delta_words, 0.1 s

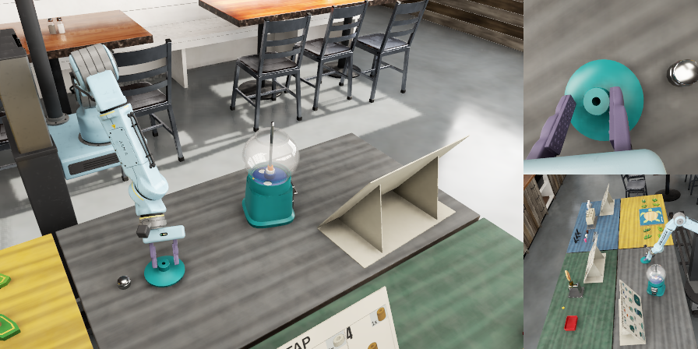R -240 838 770, 16 75 -65, -97 0 -24, 42. Base. Camera 879, 2 58 81, 100 -3 0

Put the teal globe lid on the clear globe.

R down 1 close 40 B500500500
